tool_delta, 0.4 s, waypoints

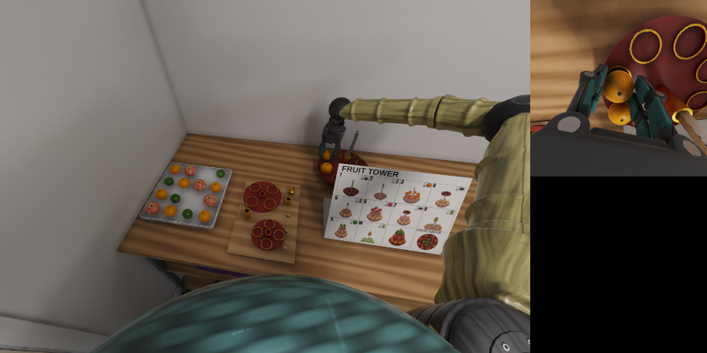R 290 717 751, 1 100 0, 85 -1 -52, 45. Base. Head -13 50. Camera 817, 0 76 65, 100 0 0

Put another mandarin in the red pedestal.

R501499509500500500496
